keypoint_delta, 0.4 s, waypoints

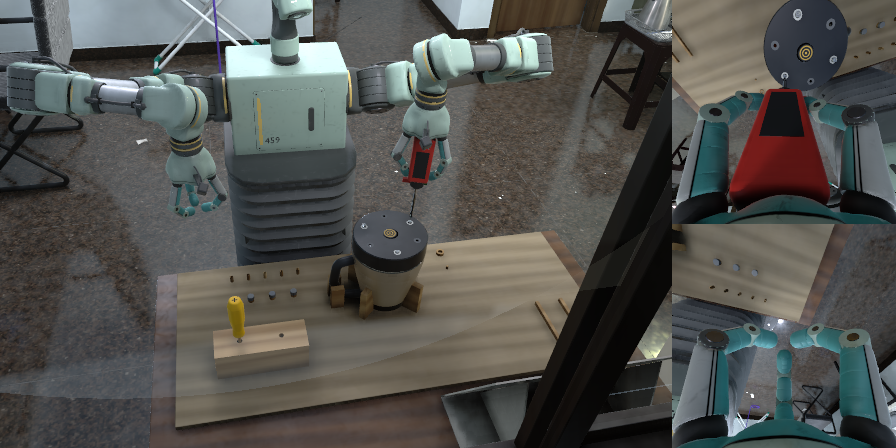R -265 770 939, 0 100 0, -100 0 8, 17, tips 0 -17 132, 14 8 132, -14 8 132. L 191 698 1003, -1 100 -1, -93 -1 -37, 36, tips 0 29 145, 28 -13 146, -13 -13 145. Base. Camera 1046, 2 65 76, 100 -3 0

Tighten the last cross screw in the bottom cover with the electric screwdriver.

R500500500500500500500500500i500500500m500500500 L426477490518501506490500495t501472487i457527465m523508486 B500500500
